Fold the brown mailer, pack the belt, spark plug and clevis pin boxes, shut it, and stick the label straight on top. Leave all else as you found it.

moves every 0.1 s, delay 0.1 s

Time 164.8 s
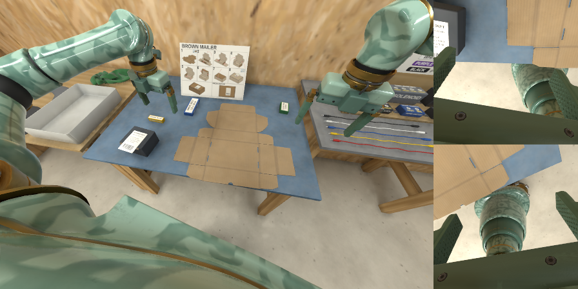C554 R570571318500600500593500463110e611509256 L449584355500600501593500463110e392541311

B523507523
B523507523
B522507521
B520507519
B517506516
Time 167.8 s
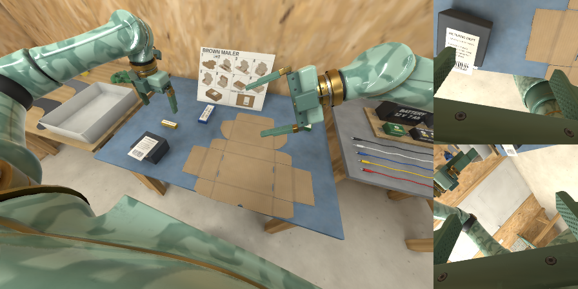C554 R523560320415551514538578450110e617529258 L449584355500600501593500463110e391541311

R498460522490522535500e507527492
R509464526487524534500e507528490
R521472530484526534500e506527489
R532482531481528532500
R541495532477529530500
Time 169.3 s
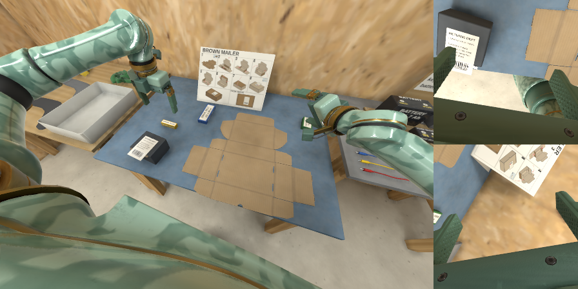C554 R571579347488547587443425533110e621566242 L449584355500600501593500463110e391541311

R513530493480531532500e492508507
R511527492482531530500e492508507
R509526491484531527500e492508507
R507524490485531525500
R506523488486531524500
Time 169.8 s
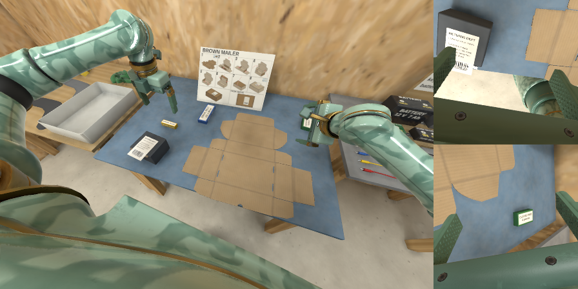C554 R577595343500572569521432571110e616570245 L449584355500600501593500463110e391541311

R505521487487531522500
R504519487487530519500
R502518487487529517500e492507506
R501516487488528515500e492508505
R501515487489527513500e492507504
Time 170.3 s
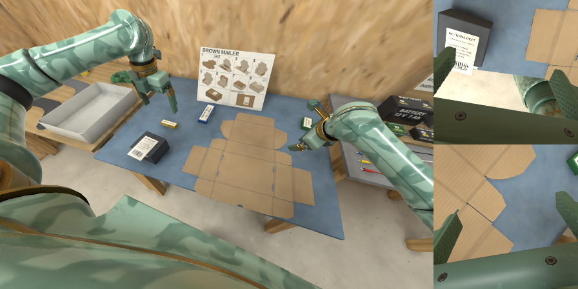C554 R579606337504586550574464557110e613574248 L449584355500600501593500463110e391541311

R501513487490525511500e493505504
R500511488491524510500e494505503
R500510488492523508500e494505503
R500510489492521507500e494505503
R499508490493519506500e495504503
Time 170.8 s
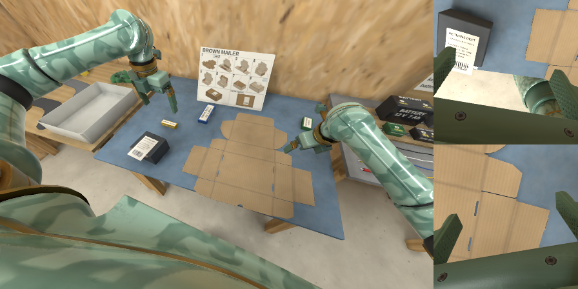C554 R580614329504595530599491514110e609577249 L449584355500600501593500463110e391541311

R499507491493517505500e495503503
R500506492494515504500e495503503
R499505493495513503500e496503502
R499504494496511502500e497503502
R500503495497509501500e497502501
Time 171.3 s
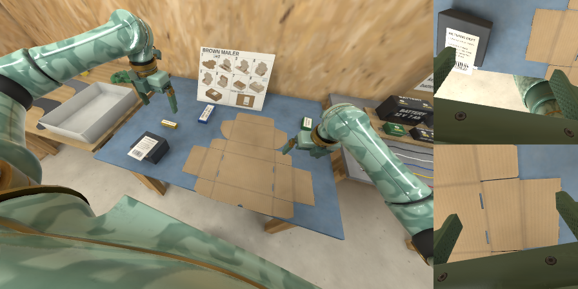C554 R579617325504598518599499485110e606579251 L449584355500600501593500463110e391541311

R500502496497507501500e498501501
R500501496498506501500e498501501
R499500498499504501500
R499500499
R500500499
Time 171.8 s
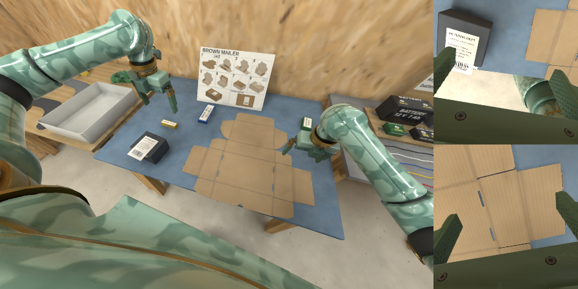C554 R579618323504599514596500474110e605580251 L449584355500600501593500463110e391541311

hold
hold
R500514500500500500460 L514516497501499500460
R500528500500500500460 L528534494502498499460
R500534500500500500460 L533540494503498499460
R500533500500500500460 L533539494503498499460
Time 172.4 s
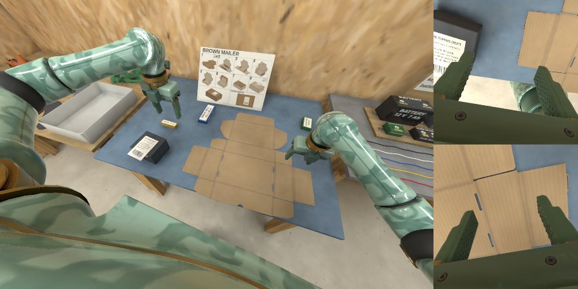C554 R579626323504599513597500474069e604583250 L456593353500600502594500465062e394544313

R499531499500500500460 L532539493503498498460
R499528499500500500470 L532540493503498498468
R500525500 L533540493504497498500
R501520500 L533539493504497499500
R500511499 L532538493503498499500
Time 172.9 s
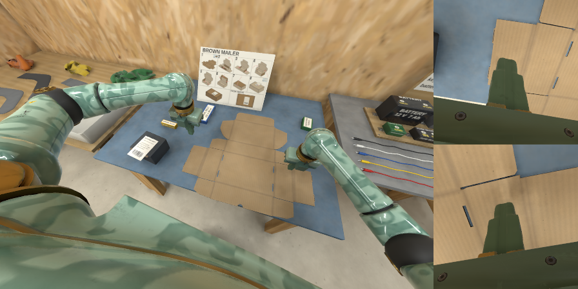C554 R579642323504599512596500474000e599589247 L474616350502600508595501470000e405556318

L532539493503498498500
L532539494503498498500
L529539494503498499500
L519537496503499499500
R500500500 L508532498
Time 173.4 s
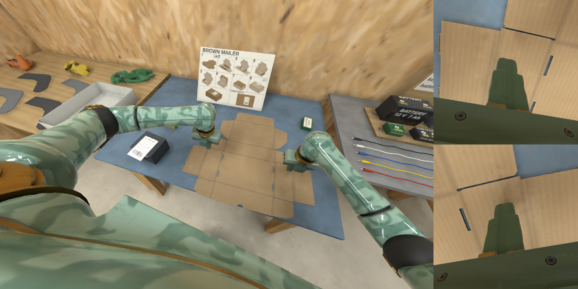C554 R579644323504599513596500474000e598590247 L491637347503599512596501473000e419570320

L501519499
L500506499
L500500500
hold
hold
hold
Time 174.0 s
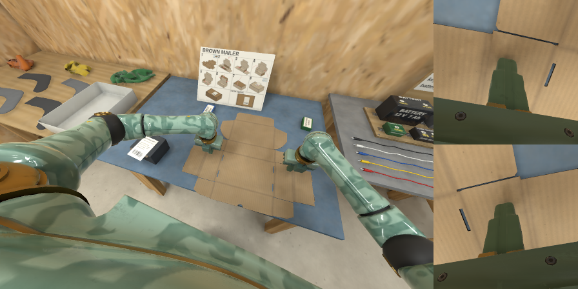C554 R579644323504599513596500474000e598590247 L492644347504599514596500474000e422574318

hold
L499499500
hold
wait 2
R500504499 L501503499
R500514497 L501511499
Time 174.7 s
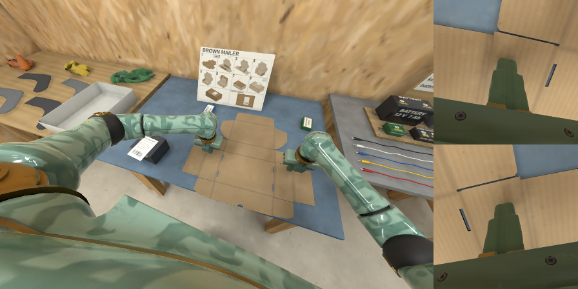C554 R579644323504599513596500474000e598590247 L492644347504599514596500474000e422574318

R500517497 L500513499
R500511499 L500509500
R500506499 L500506500
R500506499500500500500
R500505499 L500505500
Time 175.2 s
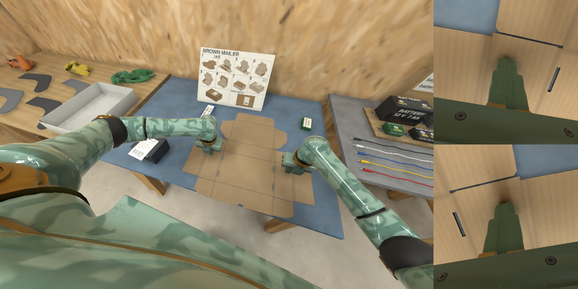C554 R580649323504599514597500474000e598591247 L492648348504599514596500474000e423576318

L500504500
R502505500499501500500 L502504503
R505504500499502500500 L506504508500502500500
R508504501500504500500 L512504516500504500500
R511504503500506500500 L516504521500505500500
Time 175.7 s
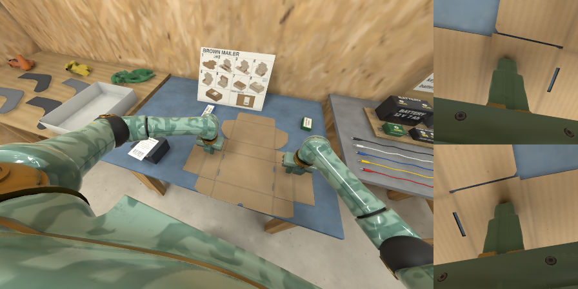C554 R581649323504599513596500472000e598591247 L494648350504599513596500471000e425576319

R511504503500506500500 L516503520501505499500
R510504502500505499500 L514502518501505499500
R508504501500503499500 L510502513
L505502506501501500500
L501503502
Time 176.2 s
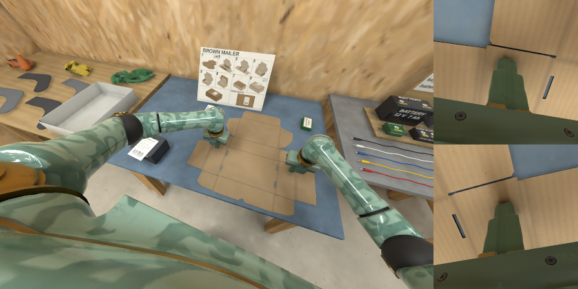C554 R584649324505599513593500464000e598591247 L500647358505599512593500464000e434576320

hold
hold
hold
R511498506497500501500 L497496509498500501500
R521493513494499502500 L492491518495499502500
R527494521492498502500 L489493527493498503500
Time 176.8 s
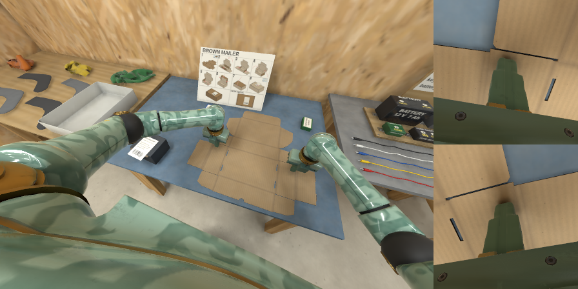C554 R587648326503599510593500464000e598590248 L499646360504599510593500464000e434575321

R529499523491497502500 L486499530492497503500
R520503516494498502500 L489505522494498502500
R507507507 L497508509498499501500
R500507501500500499500 L502507500
R497504500 L502503498
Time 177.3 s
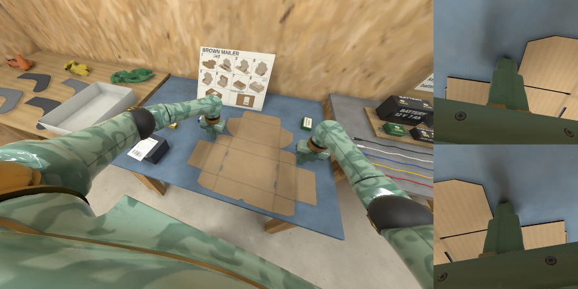C554 R597649333499600499594500467000e592580263 L494648370500600499595499467000e443573322

R496502501 L503501498
R493502501 L505501498
R493499501 L505498498
R495496501 L502494499
R497490501 L502489499
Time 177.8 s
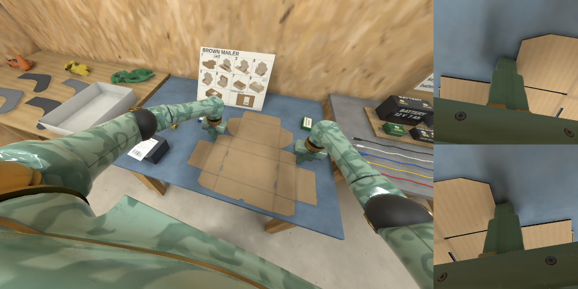C554 R595649334501600499594499467000e591580263 L496648369500600500595500468000e444574322

R496485501 L504486498
R494484501 L506484497
R492484502 L507484497
R490484503 L509484497
R489485504 L511485496
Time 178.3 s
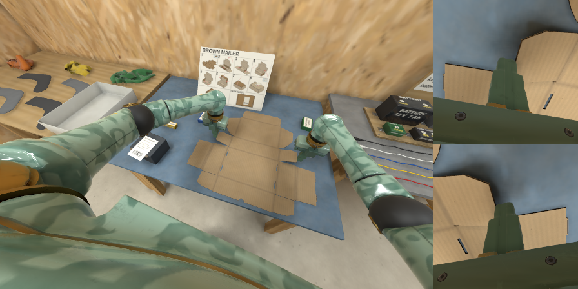C554 R594643335501600499594498467000e592580263 L497641369499600501595501468000e443571323

R494496502 L505496497
R503509499 L496510500
R509517496502500506500 L490517503498500495500
R512516495504500512500 L488516504496500489500
R511513496505500514500 L489514503495500485500
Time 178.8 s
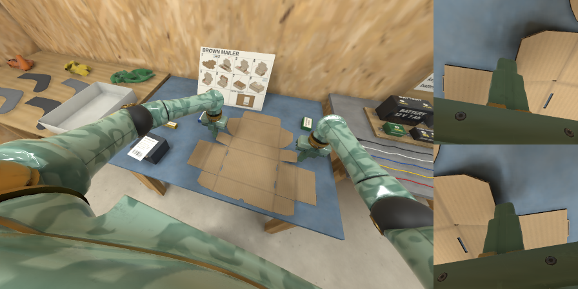C554 R595644334495600501594505467000e593580262 L496642369505600498594495467000e442571323

R506512498506500515500 L493512502495500485500
R500509500506500514500 L499509500495500486500
R497505501505500512500 L503505499496500488500
R495501501504501508500 L506501498498500490500
R493499502504501505500 L507500496500499493500
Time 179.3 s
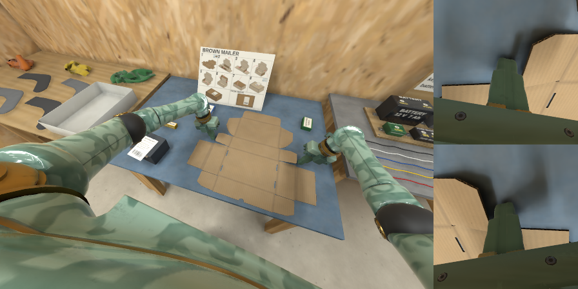C554 R596649334470595510590531469000e595581260 L495647370530595490590469469000e436576320

R492499502505501507500 L507499496500498491500
R492497502507501511500 L507497497499498487500
R492494502509502514500 L508494497498498484500
R490491503509502515500 L510491496497499483500
R487488504506502510500 L513487495499499488500
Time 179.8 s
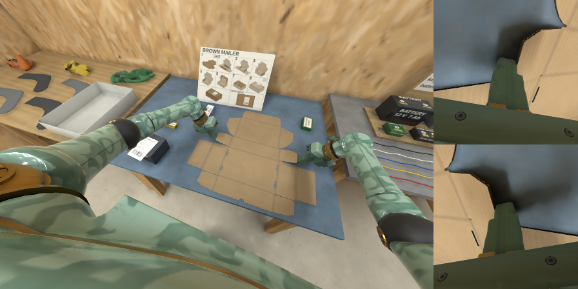C554 R593648335456587521582549471000e597584256 L498646369548587490583451472000e431580317

R486484505503502501500 L514484494502498497500
R485483505501501495500 L515483494504498503500
R482486505500501492500 L517486493504499506500
R478490506499501490500 L521489492505499509500
R476492508498501488500 L524492491506499511500
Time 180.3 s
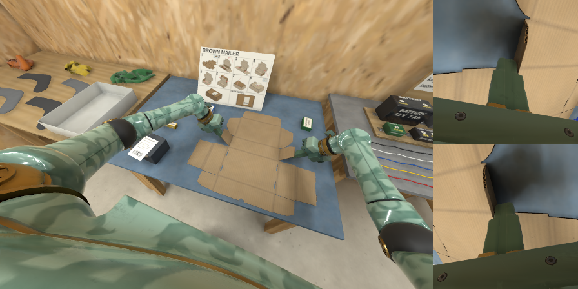C554 R584640338458586527582549472000e597587252 L507638366551586495582450472000e428579317

R474496509497501487500 L526496491506499511500e520491509
R474501509497501487500 L526501490506499512500
R475507509498501488500 L525508490506500511500
R477512508499501490500 L523513492506500509500
R480516506500500494500 L519516493505499505500
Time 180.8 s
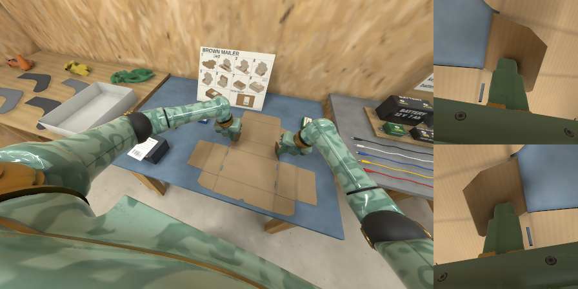C554 R570640343480595524591527468000e591587257 L521639361531595506591472469000e440576321

R484517505501500497500 L515516494503499501500
R489515503502501499500 L510514495
R495511501 L504511497
R499506499 L501506499
hold
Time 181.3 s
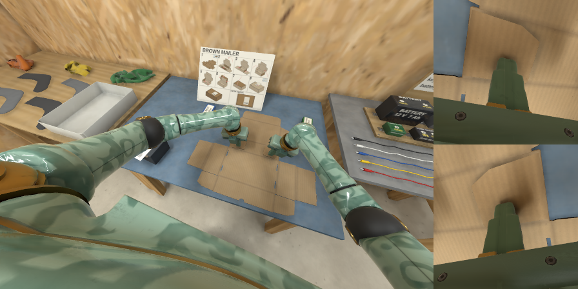C554 R564647345484595526592524468000e584589260 L527646359528595511592476469000e449579319

R503497498498499501500 L496496501499500500500
R508486496496499501500 L491485503497501501500
R517476494495499502500 L484475506495501502500
R523472491494498502500 L477472508494502502500
R527469490493498500500 L473469510495502504500
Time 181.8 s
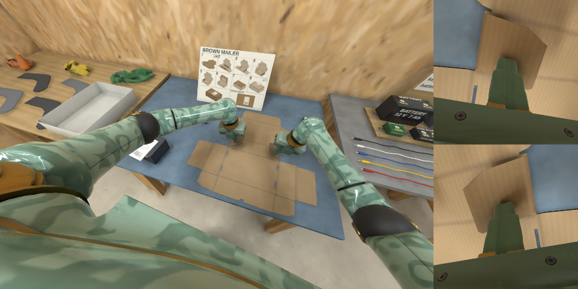C554 R569640343482596520592524468000e587587260 L522638360527596505592476469000e446576321

R529467490492498498500 L471468510495501507500
R521475492494499498500 L479476507496501506500
R509489496 L491489503
hold
hold
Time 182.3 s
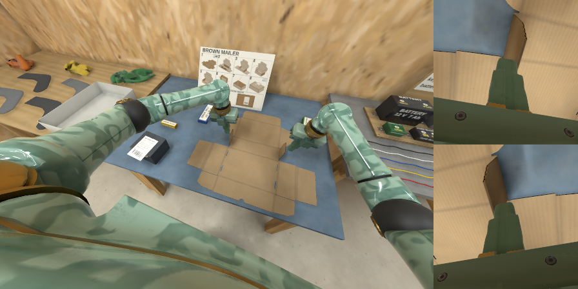C554 R579629339483598511593519467000e594581261 L512627364520598499593481468000e440568325

hold
hold
hold
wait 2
R518500487497499498500 L477502501499500503500
R537503473495498496500 L454505501498500506500
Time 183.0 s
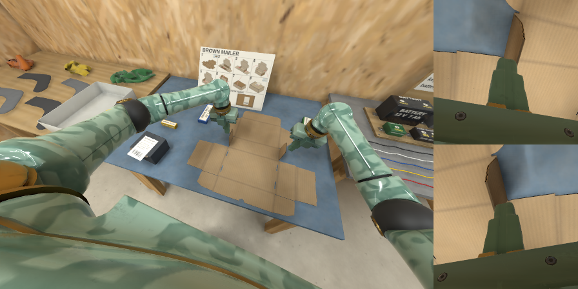C554 R580629339484598510593519468000e594580262 L511627364519598498593481468000e440568325

R539507465495499495500 L447508496498500507500
R534509461496499495500 L448511490500501506500
R531512458497500495500 L449513485501501506500
R528513457498500495500 L451513483501500506500
R526515457498500495500 L452515482501500505500
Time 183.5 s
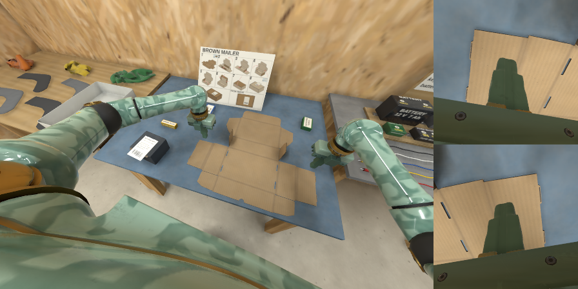C554 R600634319493600503594507468000e606583247 L483633360508600498594492467000e421568321

R523518460498500496500 L456517483501500505500
R514525470498500497500 L470524485501500504500
R505529481498500497500 L484529487500500503500
R500524491 L494524492500500502500
R498515498 L500515497
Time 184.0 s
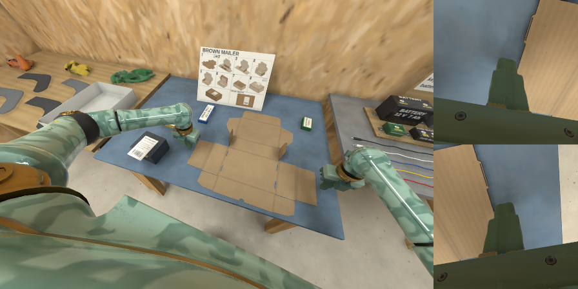C554 R608646303500600500595500468000e612587231 L466646352500600500595500467000e407570314

R497507500 L503507499
R497502501 L503503499
R495501501 L504501498
R494500502 L506500497
R496496502 L506497497
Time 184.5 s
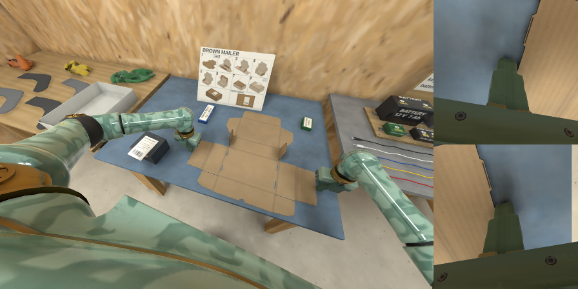C554 R606649303500600500595500468000e610589231 L467648352500600500595500468000e409572314

R498492501 L503493499
R497488500 L503488499
R495485501 L505485498
R493483502 L507483497
R491483503 L509482496
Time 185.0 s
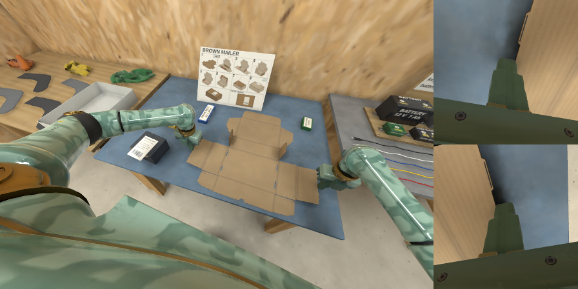C554 R605644303501600499595499468000e611587231 L469643351499600501595501468000e409570314

R488484504 L512483496
R485485504 L514484495
R484486505 L516486494
R483488505 L517488494
R482490506 L518490493
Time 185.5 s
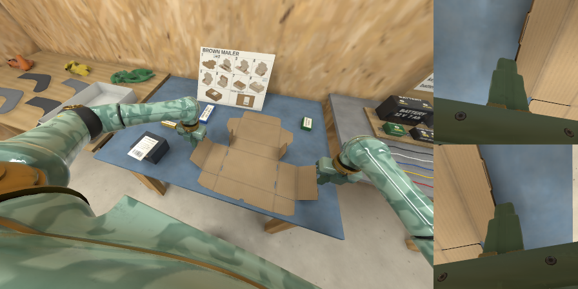C554 R600636305501600499595498468000e613584234 L473635350499600501595501468000e410567317

R484493505 L516493494
R496497501 L504497498
R509500497 L491499503
R517500494 L483499505
R520500492 L480500506
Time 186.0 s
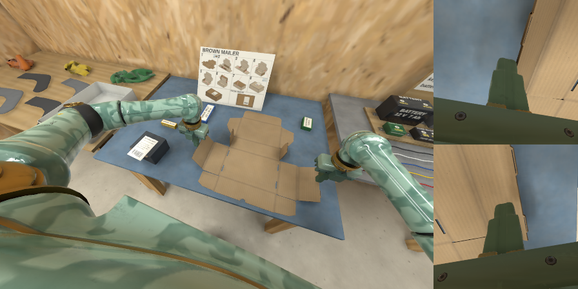C554 R598632306500600500595500468000e613583236 L475632349500600501595500467000e411566318

R521501492 L478502507
R519503490 L479502504
R504503477 L483502485
R487502464 L487502464
R480503457 L489502453
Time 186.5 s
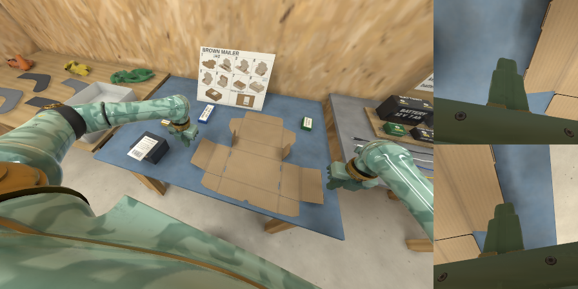C554 R605634297500600500595500468000e617582227 L465633346500600500595500467000e403564313

R478504459 L492503454499500500500
R475509468e500504476 L500509460
R471513480 L509513467
R471516493 L518516476
R472518503 L524518485
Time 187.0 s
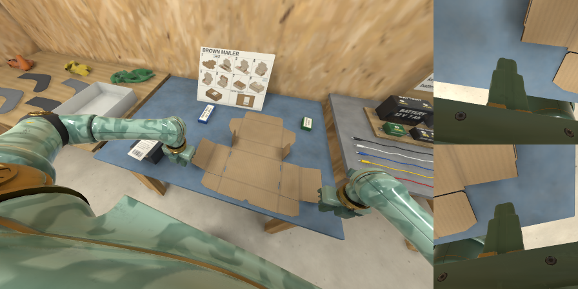C554 R593637281501600500595500468000e619583213 L464637326500600500595500467000e396565308

R472519508 L527519489
R475517509 L525517491
R485510505 L515510494
R494502501
hold
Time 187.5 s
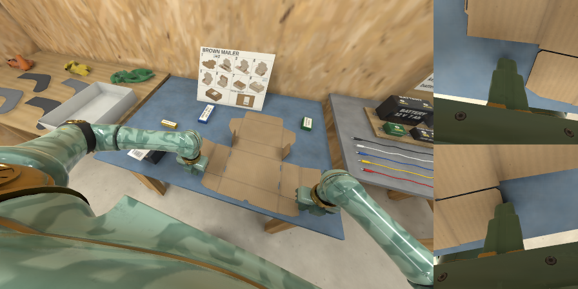C554 R580646284501600500595499468000e611591219 L477646320500600500595500468000e407575310

hold
R508501499 L507501498
R514503498 L513502496500499500500
R510505498 L511504497
R500507500 L507507498
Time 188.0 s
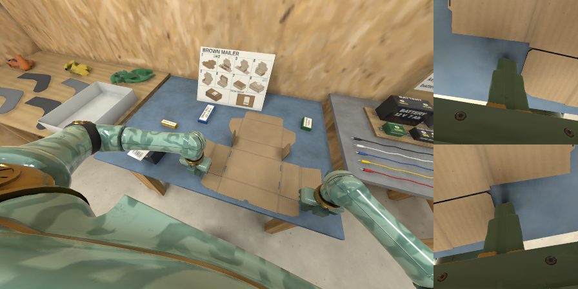C554 R583647283500600500595500468000e612590218 L480647319500600500595500468000e409576311

R496505501 L503506499
R497502501 L502502499
R496501501 L504500498
R495500501 L505499498
R496496501 L503496499
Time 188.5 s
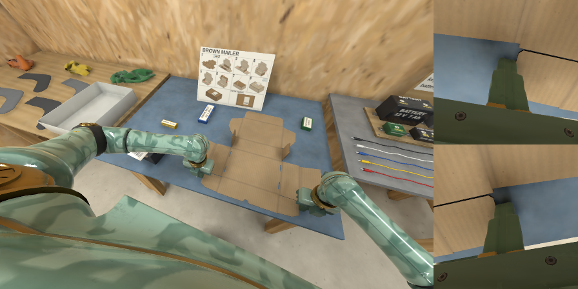C554 R582649284501600500595499468000e611591218 L482649318500600500595501468000e412578311

R496491501 L503492498
R495488501 L504488497
R494486502 L506486497
R493484502 L507484497
R491484502 L509484497
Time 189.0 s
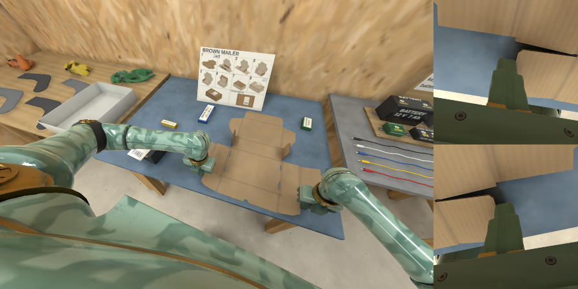C554 R581644284502600499595498468000e612590220 L483643318499600501595502468000e412576313

R489485503 L511485496
R489488503e498501506 L510488496
R496500501 L503500498
R505513498501499503500 L495513501499500498500
R510518496502499508500 L490517503497500492500
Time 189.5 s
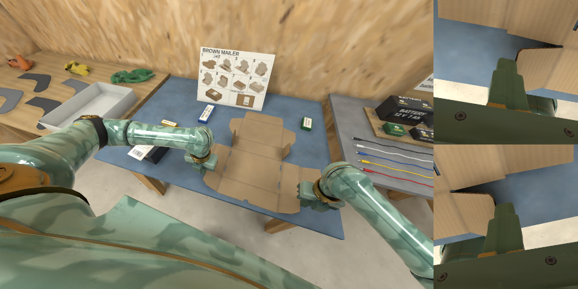C554 R579640285501600500595499468000e613589222 L485639318499600501595501468000e414574315

R511516495504500513500 L489515503495500486500
R509513496506500515500 L491513502495500485500
R505511498506500515500 L495511502496500485500
R500507501505500513500 L500507501496500486500
R496503502504500510500 L504503500497500488500
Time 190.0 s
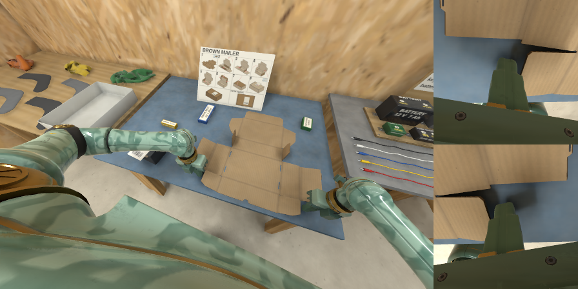C554 R583648283477597507592524470000e614589210 L481647319523597492592476469000e401575307

R494501502503501508500 L506501498498500492500
R493500502503501506500 L507500496498500494500
R492498502503500509500 L508498497496500491500
R492496502504499513500 L507496497495500487500
R490493503506500516500 L509493496495500484500
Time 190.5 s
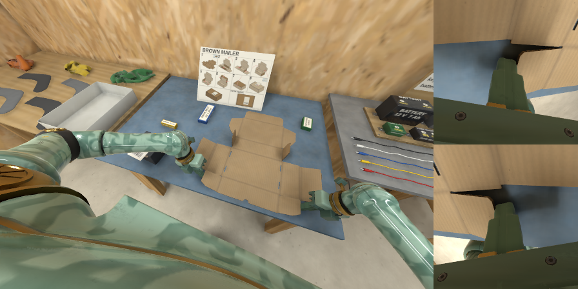C554 R580648284460591513586542471000e613590207 L484647318540591486586458471000e398575303

R487491503506500516500 L511490495495500484500
R486487504 L513487496
R487483504500500500500 L513483496500499500500
R485484505498500494500e500500510 L516484494502500505500
R482487506497500492500 L518487493503500508500
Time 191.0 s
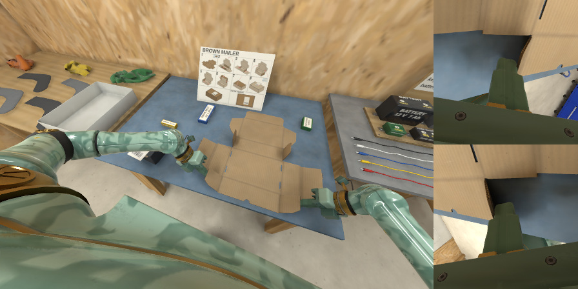C554 R574641287448584518579555474000e613590205 L490640316552583483579445474000e395574302

R478491507496500490500 L522490492503500511500
R476493508496500488500 L525493491504500512500
R474497509496500487500 L526498491505500513500
R474502508496500488500 L525503491504500513500e544508519
R475509508496500490500 L524509492504500511500
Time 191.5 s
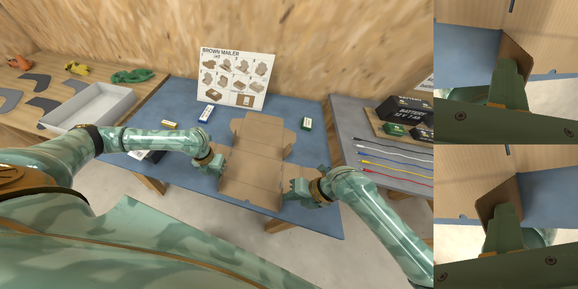C554 R561638291467594511589535471000e611592218 L503637311533594489589465470000e410578310

R477514508497500491500 L522514492503501509500
R481516506498500495500 L518517493502501505500
R486516504 L514516495
R491513502 L508513496
R496509501 L503509498
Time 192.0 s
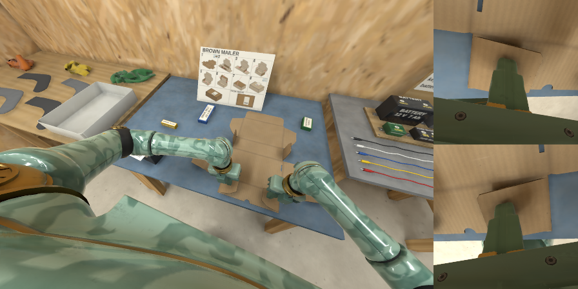C554 R551645294477597507592524469000e601597229 L513645308523597493592476469000e428583314

R499505500 L501505499
R501500499 L499499500
R506491497e504498497 L495490501
R511480496 L489480504
R518473493 L481474506
